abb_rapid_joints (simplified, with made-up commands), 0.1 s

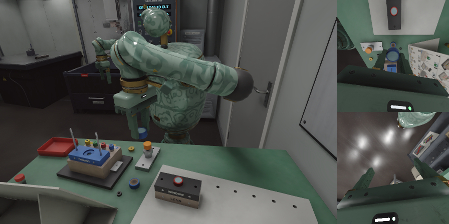R joints 37 102 -7 139 152 -117 85, 294 -361 186, 0 0 -100, 0 100 0, 110. L joints 120 66 -89 97 -133 141 88, 465 391 231, -1 1 -100, 94 33 -1, 34. Torso joints 289. Base. Camera 659 780 497, -54 -72 -44, -79 61 -2
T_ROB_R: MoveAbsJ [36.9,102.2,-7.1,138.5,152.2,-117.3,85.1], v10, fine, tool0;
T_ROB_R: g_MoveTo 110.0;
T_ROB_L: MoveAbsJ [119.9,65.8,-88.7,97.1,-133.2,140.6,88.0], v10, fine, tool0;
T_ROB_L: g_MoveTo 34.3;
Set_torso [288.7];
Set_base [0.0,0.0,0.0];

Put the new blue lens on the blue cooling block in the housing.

T_ROB_R: MoveAbsJ [36.8,102.1,-7.1,138.4,152.1,-117.3,85.1], v10, fine, tool0;
T_ROB_L: MoveAbsJ [116.5,55.7,-85.0,92.1,-132.2,139.4,97.9], v500, fine, tool0;
T_ROB_L: g_MoveTo 24.3;
